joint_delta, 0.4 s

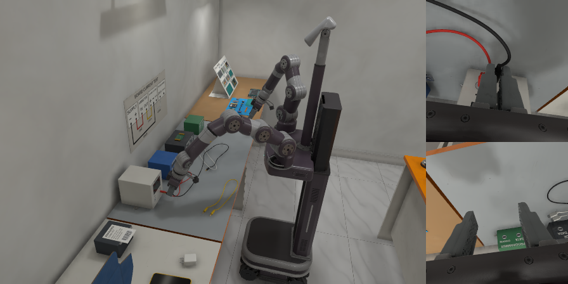R joints 49 -18 36 130 53 24 -97, 291 -346 960, 43 0 -90, 0 100 0, 60. L joints 31 56 -4 83 24 28 -50, 565 441 865, 36 0 -93, 0 100 -1, 9. Torso joints 658. Base. Camera 72 1585 1869, 21 -84 -50, -97 -25 2

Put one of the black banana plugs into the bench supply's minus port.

R501500500500500500499500 L528576481394481550499491 B500500500
